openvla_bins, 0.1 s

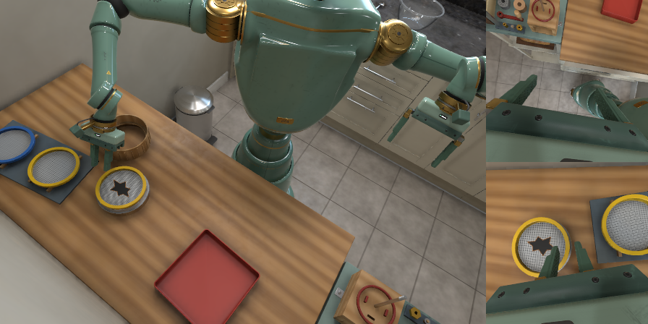R -427 7 896, -27 85 45, -94 -33 7, 30. L 439 -32 767, -34 76 56, -79 -55 27, 110. Base. Camera 891, 12 -54 -83

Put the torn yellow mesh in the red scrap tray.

128 128 128 128 128 128 70 128 128 128 128 128 128 255 128 128 128
